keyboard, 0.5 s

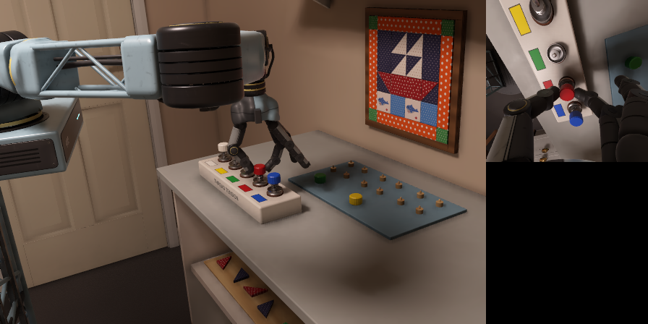R 2 443 1176, 1 100 0, 99 0 11, 23, tips 0 -24 176, 30 94 176, 0 22 178, -30 108 170. Base. Camera 541, -3 35 94, 100 8 0

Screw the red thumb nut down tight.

> f1 e30 x15
